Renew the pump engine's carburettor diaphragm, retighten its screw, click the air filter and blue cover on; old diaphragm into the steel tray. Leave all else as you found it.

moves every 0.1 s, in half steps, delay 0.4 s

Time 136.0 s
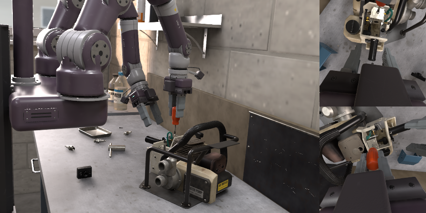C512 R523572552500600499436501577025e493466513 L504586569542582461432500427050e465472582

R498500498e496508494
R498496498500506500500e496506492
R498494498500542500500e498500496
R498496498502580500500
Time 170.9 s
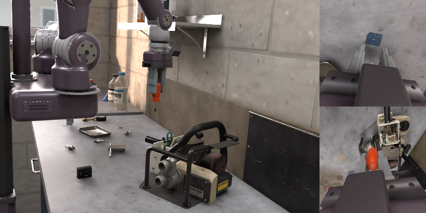C512 R504551542500600500567500575025e466447509 L394626700500600500488500599036e399514657

hold
L500502496498500500494
hold
hold
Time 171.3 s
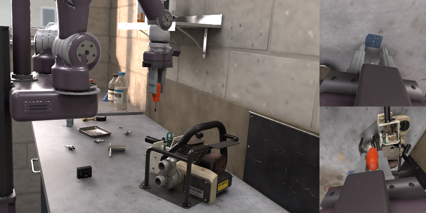C512 R505551541500600500567500574025e466447509 L394627700500600501488499599036e399515657

hold
hold
hold
L498500496
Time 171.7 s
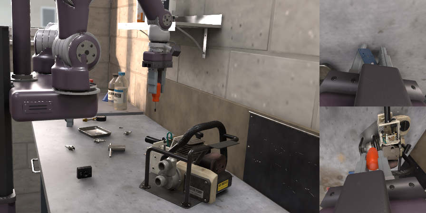C512 R504551542500600500567500575025e466447509 L394627700500600500488500599030e399515657

L498498496
L498492496
L500486496
L500482496
